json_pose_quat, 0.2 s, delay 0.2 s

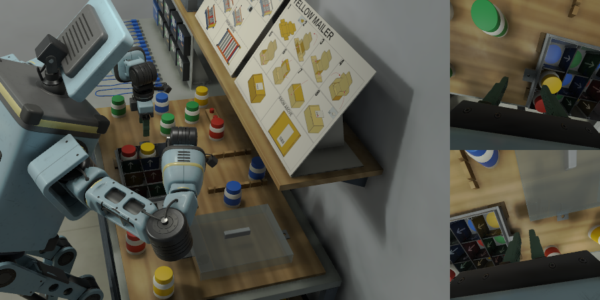R 335 -341 131, 0 0 -100, -35 -94 0, 18. L 419 16 129, 0 1 -100, -35 -94 -1, 68. Base. Camera -316 -1271 1208, 51 59 -62, 79 -60 8
{"right": {"position": [0.335, -0.341, 0.131], "rotation": [0.002, -0.985, 0.175, 0.001], "gripper": 0.018}, "left": {"position": [0.419, 0.016, 0.129], "rotation": [0.004, -0.984, 0.179, -0.002], "gripper": 0.068}, "base": [0.000, 0.000, 0.000]}

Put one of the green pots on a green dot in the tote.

{"left": {"position": [0.510, 0.058, 0.129], "rotation": [0.000, -0.985, 0.175, -0.003]}}
